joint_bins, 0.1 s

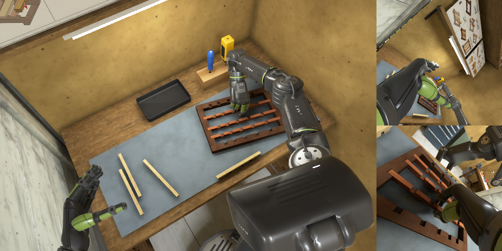R joints 59 55 -72 37 -76 107 13, 389 -505 34, 7 15 -99, -80 60 4, 15, tips 15 32 124, 24 62 125, 7 62 125, -10 41 62, -22 39 56. L joints 36 14 15 129 86 -86 84, 387 107 479, -20 -98 8, -97 21 10, 96, tips 15 12 123, 21 -106 124, 4 -106 125, -13 -107 122, -28 -104 102. Torso joints 457. Base. Camera 95 140 1078, 35 -37 -86, -80 -60 -6

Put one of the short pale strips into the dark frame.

131 132 129 135 129 131 133 42 128 128 128 128 128 128 128 128 128 128 127 129 128 128 128 128 128 128 128 128 128 128 255 128 128 128 128 128 128 128 128 128 128 128 128 128 128 128 128 128 128 128
